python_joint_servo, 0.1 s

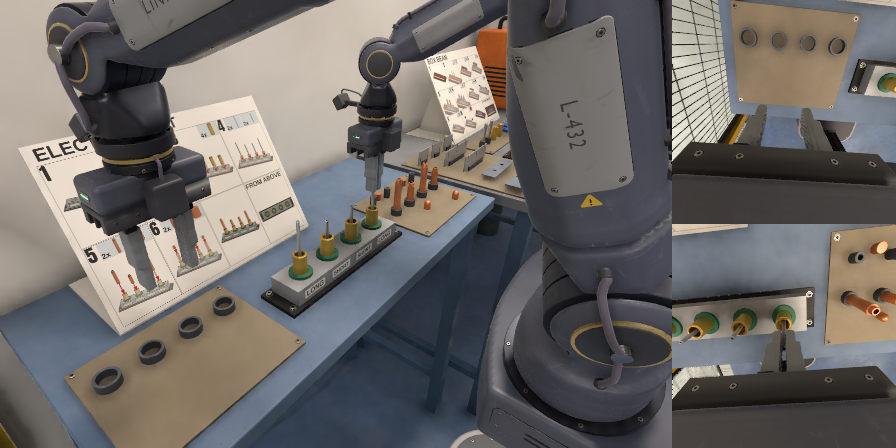R joints -30 41 -5 89 -17 61 36, 470 -23 124, -1 0 -100, 0 -100 0, 4. L joints 19 18 0 86 -20 71 -13, 448 412 184, 0 0 -100, 0 -100 0, 42. Torso joints 529. Base. Camera 73 574 448, 55 -67 -50, -77 -64 0
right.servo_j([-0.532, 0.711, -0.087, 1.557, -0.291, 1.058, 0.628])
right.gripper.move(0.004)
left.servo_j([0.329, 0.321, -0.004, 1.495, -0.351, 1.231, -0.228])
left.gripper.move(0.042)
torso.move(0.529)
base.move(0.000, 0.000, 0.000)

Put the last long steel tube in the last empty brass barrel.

right.servo_j([-0.533, 0.715, -0.090, 1.565, -0.296, 1.042, 0.632])
right.gripper.move(0.000)
